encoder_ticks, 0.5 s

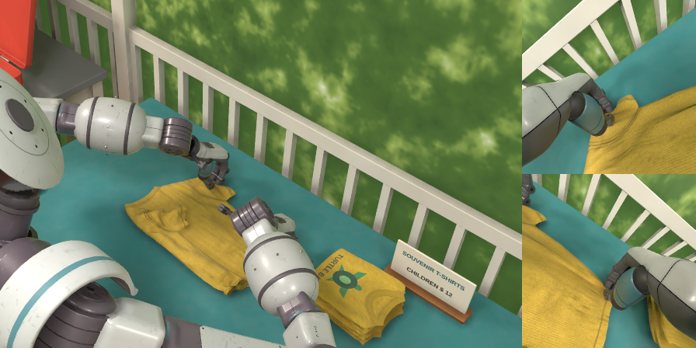R joints 80 43 -70 110 30 -77 67, 731 -125 19, 0 0 -100, 100 -5 0, 0, tips 23 53 149, 29 72 153, 6 71 152. L joints 93 45 -82 97 41 -61 59, 818 178 19, 0 0 -100, -100 4 0, 0, tips 23 -53 149, 30 -72 153, 6 -70 151. Torso joints 444. Base. Camera -318 -859 1414, 60 45 -66, 65 -76 6
2960,2539,1253,3302,2385,1167,2815,0,23,53,149,29,72,153,6,71,152,3109,2560,1111,3147,2517,1357,2723,0,23,-53,149,30,-72,153,6,-70,151,444,0,0,2048

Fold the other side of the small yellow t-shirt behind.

2960,2538,1253,3302,2386,1165,2814,0,24,68,144,29,57,149,6,66,151,3109,2560,1111,3147,2520,1355,2721,0,24,-67,144,30,-57,148,6,-65,151,444,0,0,2048
